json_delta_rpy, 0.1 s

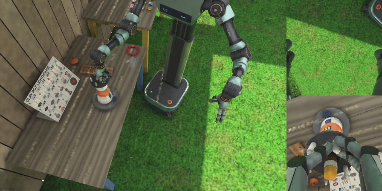R 667 -220 333, 3 -2 -100, 100 6 3, 2, tips 0 -10 145, 12 8 147, -12 10 147. L 466 511 338, 1 -1 -100, -83 -56 0, 126, tips 0 79 143, 12 -78 144, -12 -78 144. Base. Camera 1168 414 1444, -42 -26 -87, -54 84 0

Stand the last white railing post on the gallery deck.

{"right": {"position": {"x": -0.3, "y": -0.6, "z": -1.1}, "grip": 0.00}}
